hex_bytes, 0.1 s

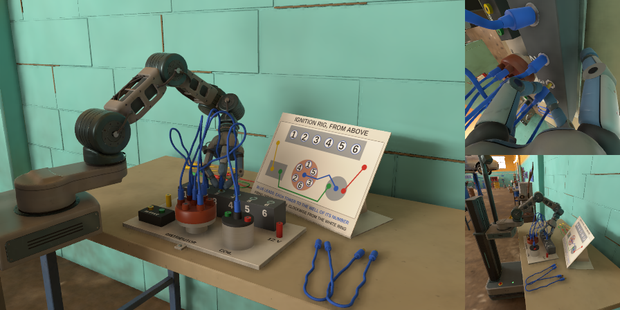R -43 436 1254, -13 75 -65, 99 14 -4, 9, tips 0 -13 156, 98 0 155, 0 15 156, -98 0 155. Base. Camera 529, -1 27 96, 100 2 0

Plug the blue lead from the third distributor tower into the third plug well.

80F7FD7F881280D7F3FFF800800800800800800800800800800800800802800803
